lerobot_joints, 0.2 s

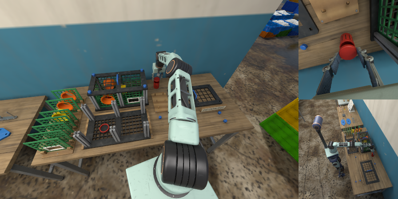R joints 29 79 28 40 -32 48 2, 761 -246 118, 31 -6 -95, 18 98 0, 55. Torso joints 446. Base. Head -20 50. Camera -8 109 817, 60 -22 -77, -34 -94 0
{"j1.pos": 28.9, "j2.pos": 78.8, "j3.pos": 28.4, "j4.pos": 40.3, "j5.pos": -31.7, "j6.pos": 47.6, "j7.pos": 2.0, "grip.pos": 40, "t1.pos": 445.7, "forward.pos": 0.0, "left.pos": 0.0, "turn_left.pos": 0.0, "pan.pos": -20.0, "tilt.pos": 50.1}

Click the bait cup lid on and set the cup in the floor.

{"j1.pos": 28.4, "j2.pos": 80.5, "j3.pos": 28.0, "j4.pos": 39.1, "j5.pos": -31.8, "j6.pos": 46.9, "j7.pos": 1.8, "grip.pos": 31, "t1.pos": 445.7, "forward.pos": -0.2, "left.pos": 0.1, "turn_left.pos": 0.0, "pan.pos": -19.9, "tilt.pos": 50.1}
